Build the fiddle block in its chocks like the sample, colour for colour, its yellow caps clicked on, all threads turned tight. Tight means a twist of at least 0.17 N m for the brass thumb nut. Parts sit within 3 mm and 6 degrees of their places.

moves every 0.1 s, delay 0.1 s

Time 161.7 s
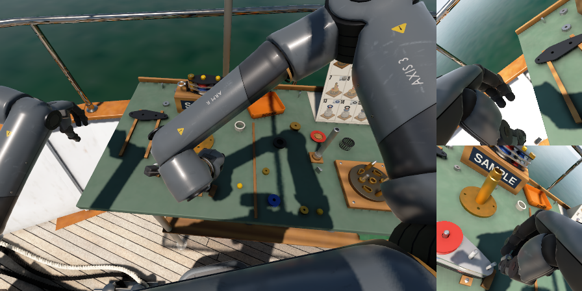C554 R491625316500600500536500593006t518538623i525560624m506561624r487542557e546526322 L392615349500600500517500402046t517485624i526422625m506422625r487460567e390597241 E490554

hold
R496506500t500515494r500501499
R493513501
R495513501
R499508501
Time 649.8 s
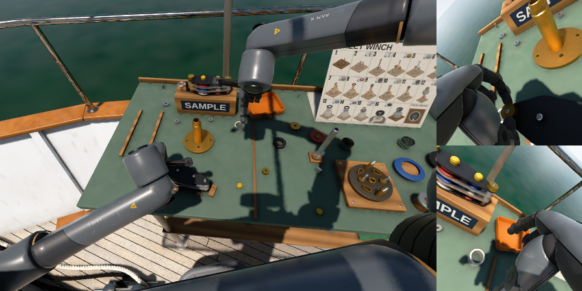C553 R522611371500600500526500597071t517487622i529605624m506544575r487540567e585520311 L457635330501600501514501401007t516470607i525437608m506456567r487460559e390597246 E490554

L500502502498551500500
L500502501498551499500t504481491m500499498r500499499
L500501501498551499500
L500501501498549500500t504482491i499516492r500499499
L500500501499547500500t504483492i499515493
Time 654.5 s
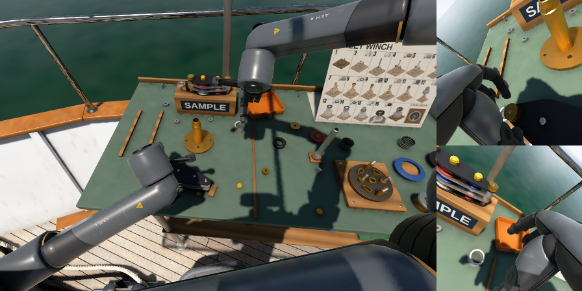C554 R522611371500600500526500597071t517487622i529605624m506544575r487540567e584520310 L456635329501600501542501409030t520487608i527424609m506456574r487460566e398604247 E490554

hold
L500499500
hold
hold
L502501501t500498500i500501500
L504501501t500495500i500505500
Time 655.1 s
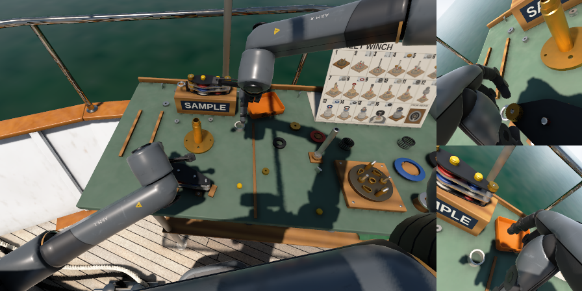C554 R522611371500600500526500597071t517487622i529605624m506544575r487540567e585520310 L456634328500600501542501409027t517484607i527424609m506456575r487460566e398604248 E490554

L503502501
Lt500496500i500505500
L500502500i500504500
Lt500498500
L500501500t500498500
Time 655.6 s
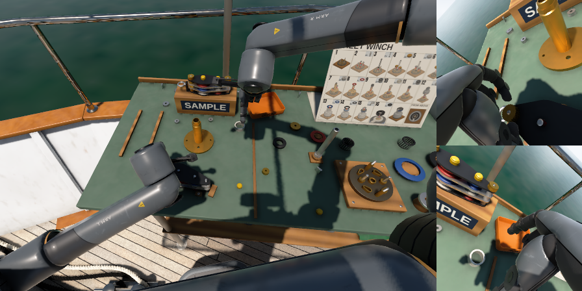C554 R522611371500600500526500597071t517487622i529605624m506544575r487540567e585520310 L457635329500600501542501409018t518478608i526431609m506456575r487460566e399604248 E490554

Lt500501500i500501500
Lt500496499i499506498m500500498r500500499
Lt499500500i500501500m500500501r500500501
L500500500500501500500t500496499i500503499m500500499r500500499
L500500499500503500500t500497500i500502501m500500501r500500501
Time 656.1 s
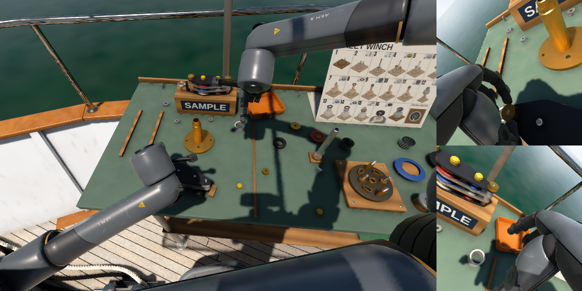C554 R522611371500600500526500597071t517487622i529605624m506544575r487540567e585520310 L457635329500600501542501409014t517476607i526434608m506456574r487460566e399604248 E490554

L500500499500507500500t500494500i500504501
L500500500499515500500t500502501i500504501
L499500501499524499500t501497499i500503498e477481494
L499501502499535499500t501489496i499510494m500500497r500500497
L499501502499545499500t502481492i499515490
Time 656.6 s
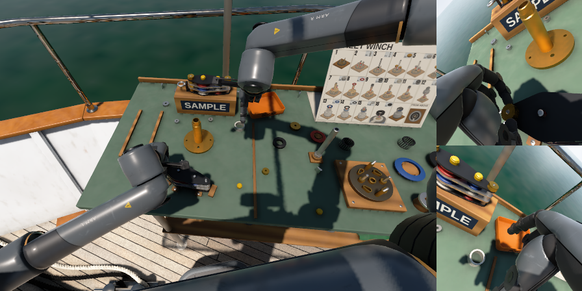C554 R522611371500600500526500597071t517487622i529605624m506544575r487540567e585520310 L457635329501600500515500401009t518473607i525438608m506456575r487460567e393600246 E490554

L499500502499549499500t502482492i499515491m500500497r500500497
L498499502499549499500t503481492i499517491m500500497r500500497
L498499503499550499500m500500497r500500497
L498498503499549499500t502482492m500500497r500500497
L497498503499548499500t502484493i499515492m500500497r500500497
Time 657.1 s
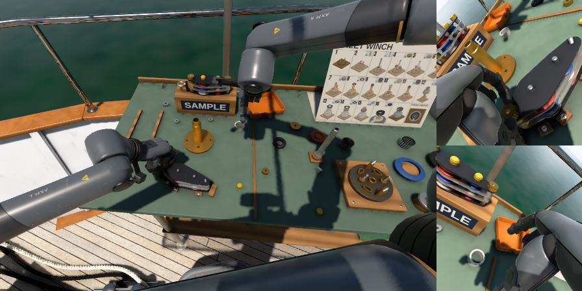C554 R522611371500600500526500597071t517487622i529605624m506544575r487540567e585520311 L458635330501600500431500428008t518471608i525438608m506456569r487460561e379579248 E490554

L499498503499547500500t501488495i499512494
R500500500 L500498503499540500500t500496499i499505498m500500501r500500501
L500498502499530499500t500501500i500500499
L499498502499510499500t500502500i500499499
L498499501500489500500t499503500i500499499
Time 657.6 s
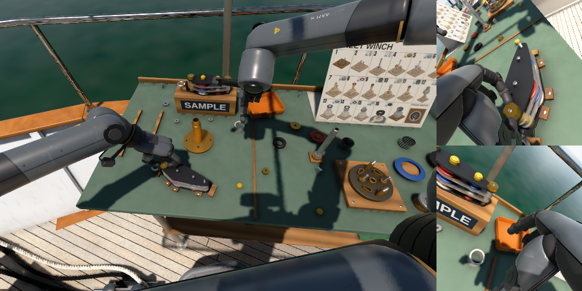C554 R522611371500600500526500597071t517487622i529605624m506544575r487540567e585520310 L459635330501600500401501488009t518472608i526436609m506456569r487460561e380569261 E490554

L498501499500471501500t500503500i500499499
L498502498500460501500i500498500
L499501498501457500500i500498500
L500501498501456500500
L501501498501455500500i500498500m500500502r500500502
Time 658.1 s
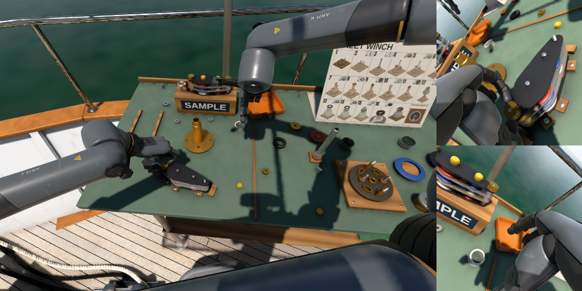C554 R522611371500600500526500597071t517487622i529605624m506544575r487540567e585520311 L458635330501600499426500433014t518475608i526433609m506456569r487460561e377570253 E490554

L501501498502455501500t499500500i500499500m500500504r500500504
L501501497502455501500m500500504r500500504
R501500500 L502500498502455501500t499499500i500501500m500500504r500500504
R500500500 L501500498501455501500t500498499i500502499m500500502r500500502
L501500498501456502500t500499500i500501500m500500502
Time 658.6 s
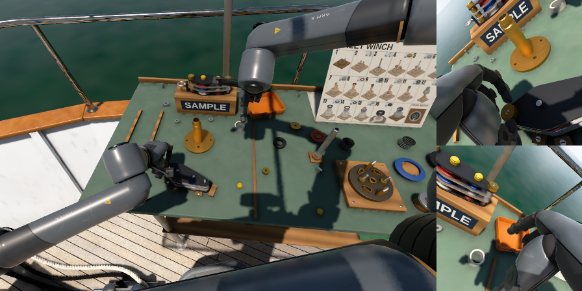C554 R523611371500600500526500597071t517487622i529605624m506544575r487540567e585520311 L458635329502600500500501400014t517475607i526433609m506456574r487460566e385590246 E490554

L501500498501463502500t500498500m500500501
L502500499501473501500t501495499i500505499m500500499r500500499
L501501499500493501500t500499500i500501500m500499500r500500501
L499501500499513501500t500502501i500504501r500500501
L498501501498530500500t500498500i500503500r500500501
